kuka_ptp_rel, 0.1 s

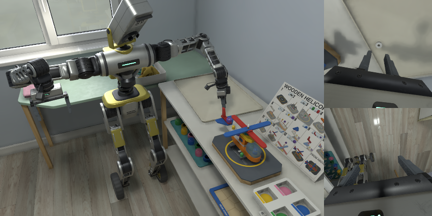R joints 136 82 -107 110 106 -114 30, 330 -399 339, 0 0 -100, 0 -100 0, 110. L joints 93 106 -113 116 68 -66 -115, 286 508 78, 13 16 -98, -75 66 0, 37. Torso joints 393. Base. Camera 1280 -310 917, -76 32 -57, 41 91 -4

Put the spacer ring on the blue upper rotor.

L: PTP_REL {A1 -1.09, A2 -1.20, A3 -1.64, A4 -1.13, A5 -0.91, A6 2.61, A7 1.06}
